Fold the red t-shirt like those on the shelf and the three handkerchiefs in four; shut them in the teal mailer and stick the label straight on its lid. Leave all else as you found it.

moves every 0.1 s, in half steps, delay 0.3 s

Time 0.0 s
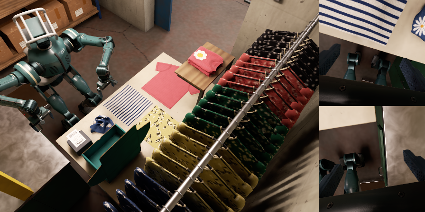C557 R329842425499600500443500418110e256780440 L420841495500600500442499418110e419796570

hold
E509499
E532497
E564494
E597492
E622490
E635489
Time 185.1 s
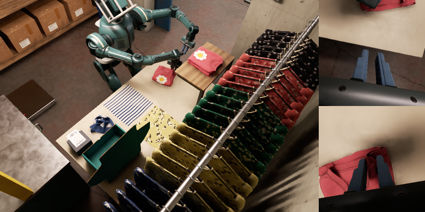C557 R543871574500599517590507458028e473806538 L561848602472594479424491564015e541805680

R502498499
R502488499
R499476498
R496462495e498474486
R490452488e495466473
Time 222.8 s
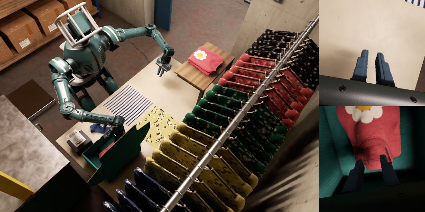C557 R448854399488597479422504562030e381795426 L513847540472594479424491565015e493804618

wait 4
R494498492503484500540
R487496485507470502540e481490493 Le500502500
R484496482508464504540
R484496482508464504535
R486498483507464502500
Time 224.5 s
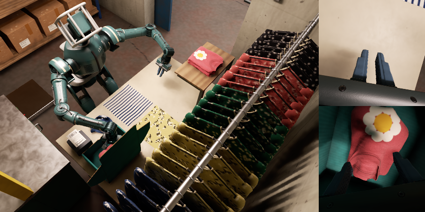C557 R440852390494599487400494505075e373795422 L513847540472594479424491565015e493805618

R484498485508464504500
R484502485507464502500
R486508483506464500500e493498498 Le500502500
R486514483504464499500
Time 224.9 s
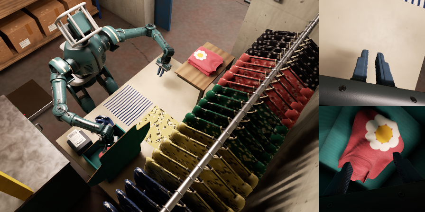C557 R436852386495599491403493477075e371795422 L513847540472594479424491565015e493805618

R489516483506464498500
R487518485506464498500
R487518485506464498500
R486518483505464496500
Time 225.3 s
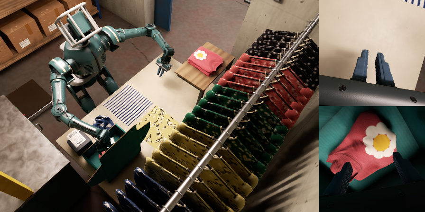C557 R433853382497600495413495451075e369796421 L513847540472594479424491565015e493805618

R487520485503466497500
R491522489502478499500
R499524496502490499500
R500526500
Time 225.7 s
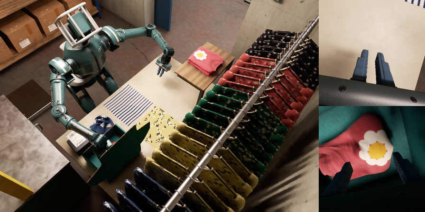C557 R430858379500600499429499429075e368798421 L513847540472594479424491565015e493805618

R500528500
R502528499500500500500
R502528499
R500528500
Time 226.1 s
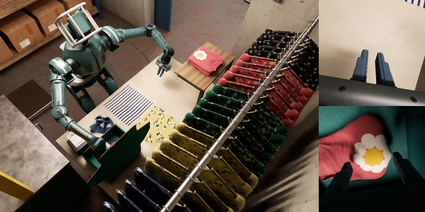C557 R429863378500600500435500424075e368801421 L513847540472594479424491565015e493805618

R500526500
R500518500
hold
hold
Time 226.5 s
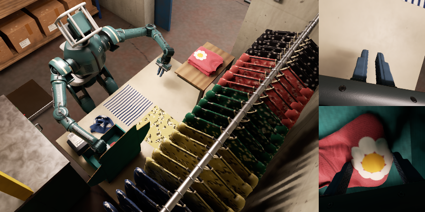C557 R429869378500600500435500424075e370804422 L513847540472594479424491565015e493805618

hold
hold
R500504500
R500506500500498503500
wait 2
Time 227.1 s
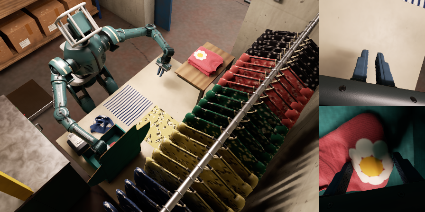C557 R429871378501600500435500424075e370804422 L513847540472594479424491565015e493805618

R500504500
hold
R500504500
R500504500
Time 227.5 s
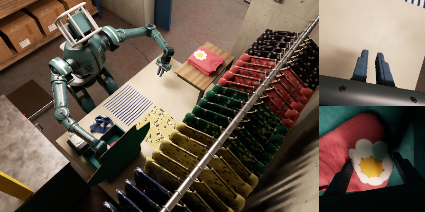C557 R429871378500600500435500424075e370805422 L513847540472594479424491565015e493805618

R500506500
hold
hold
hold
R500506500
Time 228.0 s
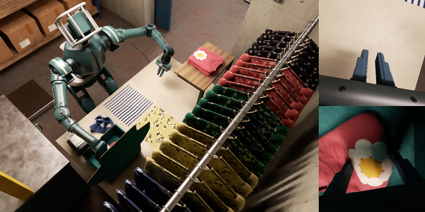C557 R429872378500600500435500424075e370805422 L513847540472594479424491565015e493805618

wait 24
R500506500500500500494
R503504503
R504504505498500501488
R504504505
R504504505498500501492
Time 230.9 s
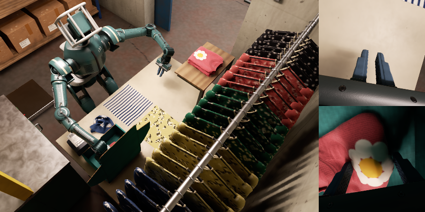C557 R430872378500600500435501424069e370805422 L513847540472594479424491565015e493805618

R504506505
R504506505501500502493
R505504506
R505504506498502501493
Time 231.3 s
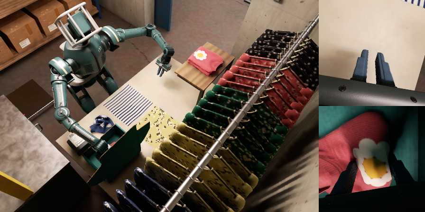C557 R431872379500600500436500424054e370805422 L513847540472594479424491565015e493805618

R505506506
R504506505498500501493
R505504506
R502504506500500500493
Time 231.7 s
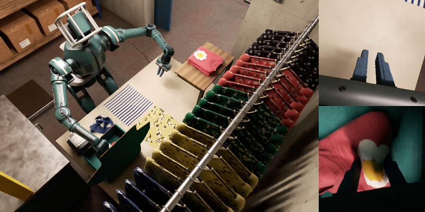C557 R432872381500600500435500424040e371805423 L513847540472594479424491565015e493805618

R505506506
R505506506500500500492
R505504506
R504506505500500503492
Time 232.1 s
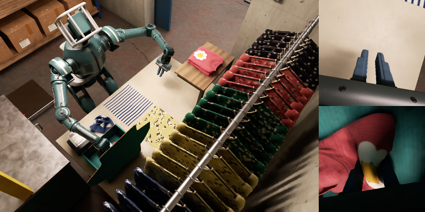C557 R433872382500600500435500424027e371805423 L513847540472594479424491565015e493805618

R505506506
R505504506500500500492
R504506505500500500492
R501506502500500500493
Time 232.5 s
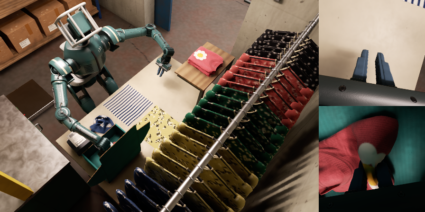C557 R434872383499600500435500424015e372805423 L512847540472594479424491565015e493805618

R501506502500500500493
R501506502500500500494
hold
hold
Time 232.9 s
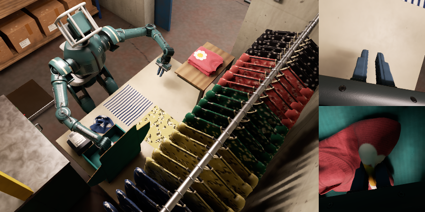C557 R434872384500600499435499424013e372805423 L512847540472594479424491565015e493805618

R500504503
hold
R500506500
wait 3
R501502502
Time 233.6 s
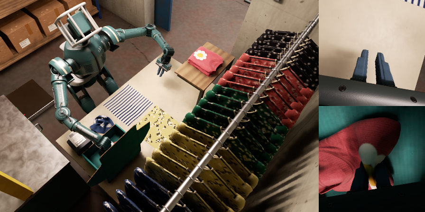C557 R434872384500600499435499424013e371805423 L512847540472594479424491565015e493805618

R503490503
R505476506
R505468506
R505466506
R505464506
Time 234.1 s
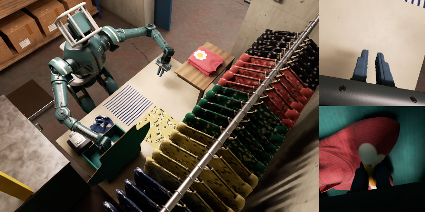C557 R435869384500600500435499424013e371804422 L513847540472594479424491565015e493805618

R505464506503500500500
R505464506
R506466508500500500500
R506462510
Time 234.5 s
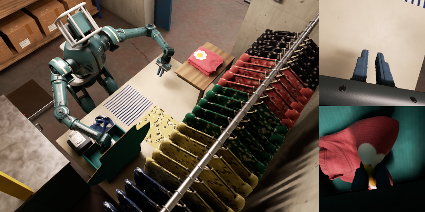C557 R436862386500600500435500424013e371801422 L513847540472594479424491565015e493805618

R509456513499500498500
R510452518
R510452518499500498500
R511452517499500498500
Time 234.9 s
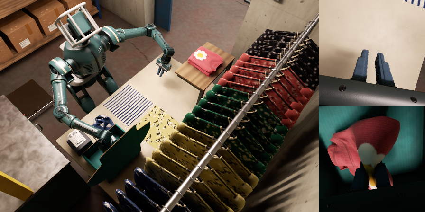C557 R438853388500600500435500424013e371798422 L513847540472594479424491565015e493805618

R511452517499500498500e501474502
R511452519499500498500e501472502
R511452519499500498500
R510450518
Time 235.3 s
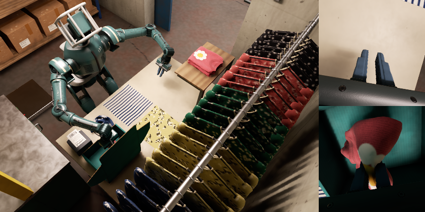C557 R440843392501600499435500424013e371793422 L513847540472594479424491565015e493805618

R507444515499500498500
R503438513
R499436511499500498500
R499436511
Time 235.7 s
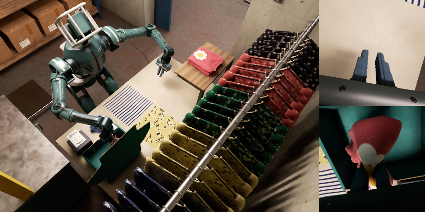C557 R442831395503600498435500424013e372788422 L513847540472594479424491565015e493805618

R500436513499500498500
R500436513
R500436513499500498500e505464509
R500436513
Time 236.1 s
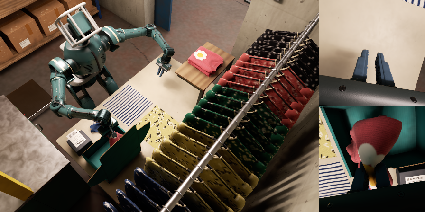C557 R443817398504600497435500424013e373782424 L513847540472594479424491565015e493805618

R499442511499500498500
R501464507
hold
hold
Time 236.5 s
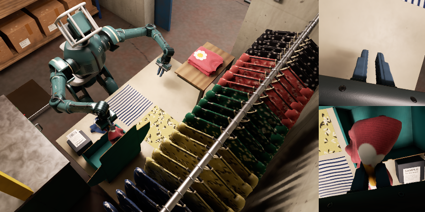C557 R443803401505600496435500424013e374775426 L513847540472594479424491565015e493805618

hold
hold
hold
hold
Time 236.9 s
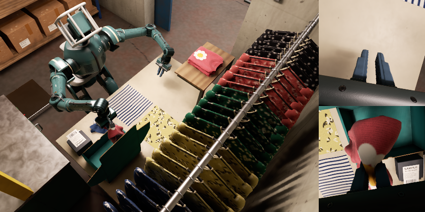C557 R443802401505600496435500424013e374774426 L513847540472594479424491565015e493805618

hold
hold
hold
hold
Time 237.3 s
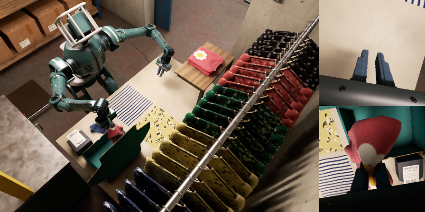C557 R443802401505600496435500424013e374774426 L513847540472594479424491565015e493805618

hold
hold
hold
hold
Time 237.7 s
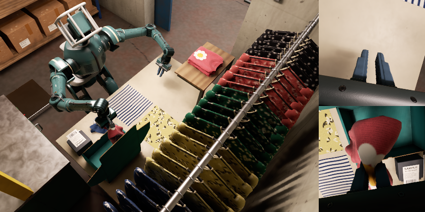C557 R443802401505600496435500424013e374774426 L513847540472594479424491565015e493805618

hold
hold
hold
hold
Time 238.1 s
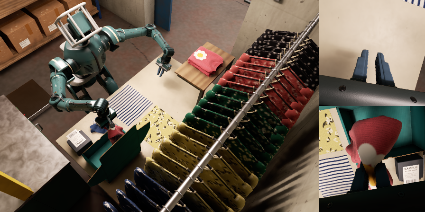C557 R443802401505600496435500424013e374774426 L513847540472594479424491565015e493805618

hold
hold
hold
hold
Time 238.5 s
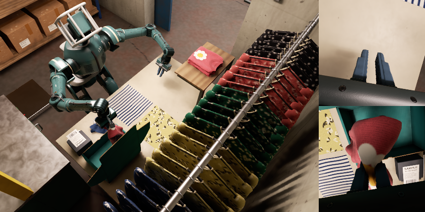C557 R443802401505600496435500424013e374774426 L513847540472594479424491565015e493805618

hold
hold
hold
hold
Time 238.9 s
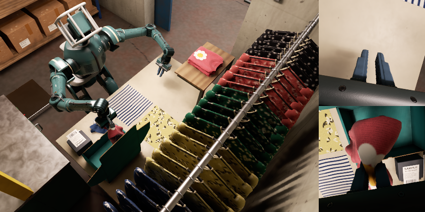C557 R443802401505600496435500424013e374774426 L513847540472594479424491565015e493805618

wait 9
R506502529498486501500 L502498509502500499500
R512504561498472501500e494494500 L503496519502500496500
R515504574498466501500e494486502 L504494523503500495500
R516502571498466501500e500490503 L503494521503500495500
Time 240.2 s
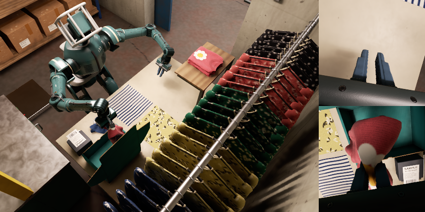C557 R443802403505600496438500422013e374775426 L513847541472594480424491565015e493805618

R516504568500468503500e508496504 L503494521503500495500
R516506571500468503500e511490507 L504494523503500495500
R516506571498466501500e508482509 L503494521502502496500
R517504569498466501500 L503494521502502496485
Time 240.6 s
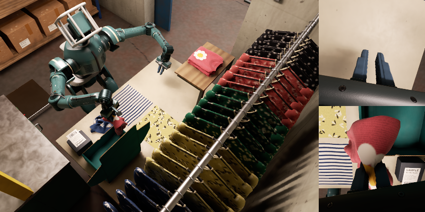C557 R447803419504600496459498409012e374773426 L513846546476595482424493564015e491803622

R522510566498468501500 L501496517502500496500
R528516560498468501500 L498496513502500496500
R532520557500466503500 L495496510500500497500
R534522555500468503500 L495496510500500497500
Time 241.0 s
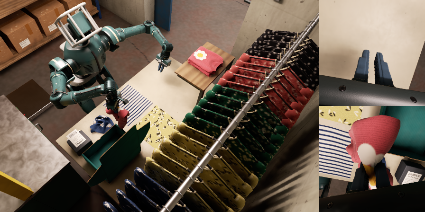C557 R451805434504600496483497402012e377770428 L514845550479596483424495565003e490802625

R534524555498468501500 L495498510500500497500
R534522555499466498500e537502519 L495498510500500497500
R534522555500466500500e537500521 L494498508500500497500
R534522555498468501500 L494496508500500497500
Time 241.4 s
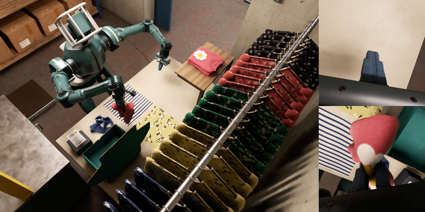C557 R458809447504600496508496400012e386772432 L513844553482597484424496565000e488801628

R534524555498468501500 L495496510500500497500
R534522555498466501500 L495496510
R534522555498466501500 L495498510500500497500
R535522557498468501500 L496498508
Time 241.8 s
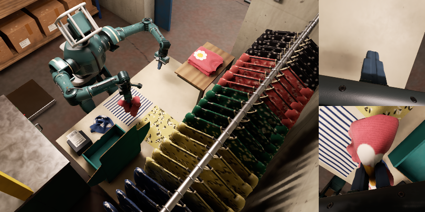C557 R466814459504600496532495406012e394773437 L512843555484597484424498565000e486800630

R534522555500468500500 L494496508500500497500
R535524554500468500500 L494496508
R541524554497470500500e539506543 L494498508502500496500
R551524554496472498500e545504553 L492500509503500497500
